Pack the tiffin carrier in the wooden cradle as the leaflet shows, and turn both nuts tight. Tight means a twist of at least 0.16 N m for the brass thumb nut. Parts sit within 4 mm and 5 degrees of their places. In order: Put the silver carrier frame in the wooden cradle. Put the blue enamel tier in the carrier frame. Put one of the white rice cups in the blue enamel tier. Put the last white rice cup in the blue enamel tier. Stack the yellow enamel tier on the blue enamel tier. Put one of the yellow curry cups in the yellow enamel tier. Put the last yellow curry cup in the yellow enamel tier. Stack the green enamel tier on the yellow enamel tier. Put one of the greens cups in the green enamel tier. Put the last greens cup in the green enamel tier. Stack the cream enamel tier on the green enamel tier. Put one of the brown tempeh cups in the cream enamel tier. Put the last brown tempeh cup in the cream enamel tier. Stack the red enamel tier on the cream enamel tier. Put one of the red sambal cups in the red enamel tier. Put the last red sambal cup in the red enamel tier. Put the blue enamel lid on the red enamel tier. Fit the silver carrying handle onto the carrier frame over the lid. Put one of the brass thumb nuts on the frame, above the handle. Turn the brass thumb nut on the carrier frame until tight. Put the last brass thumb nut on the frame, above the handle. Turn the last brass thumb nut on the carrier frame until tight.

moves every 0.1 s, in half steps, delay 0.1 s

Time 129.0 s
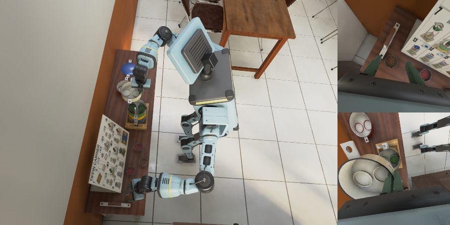C561 R484818458500600499600500494004e511762530 L471867313454588490479500598068e571796317

R541536488498504501500
R526546492e496512505
R508550498e496512500
R500542500e495514498
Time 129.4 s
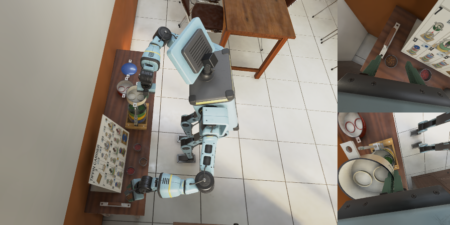C561 R489827456500600499600500493004e510765531 L471867313454588490479500598068e571796317

R500530500
R500522500
R500520500
hold
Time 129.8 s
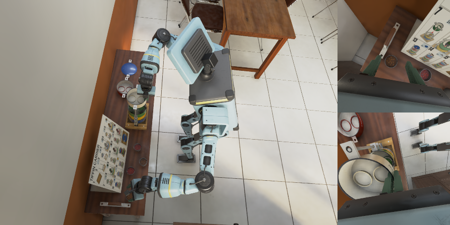C561 R490833456500600499600500493004e509768531 L471867313454588490479500598068e571796317

hold
hold
R500522500
R501546502
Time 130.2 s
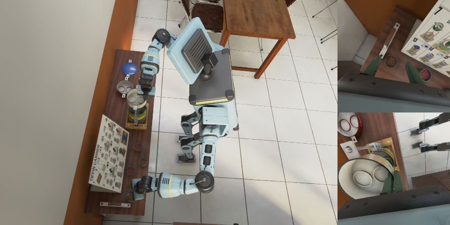C561 R489835456500600499600500493004e509769530 L471867313454588490479500598068e571796317

R501560502
R500558500
R502548499e495518496
R500532500
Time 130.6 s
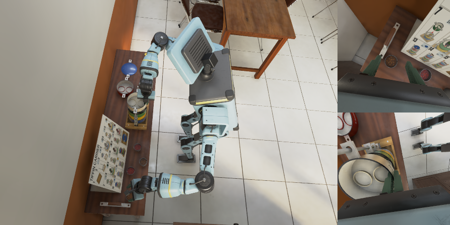C561 R490849456500600499600500493004e507775530 L471867313454588490479500598068e571796317

R500516500
hold
hold
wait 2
R498510501
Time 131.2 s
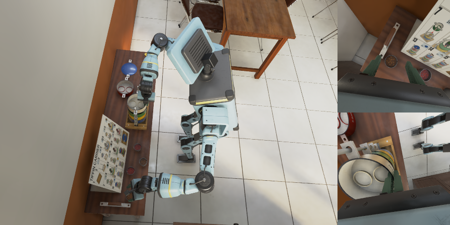C561 R490850456500600499600500493004e507776530 L471867313454588490479500598068e571796317

R498520501
R500522500
R500518500
R500510500
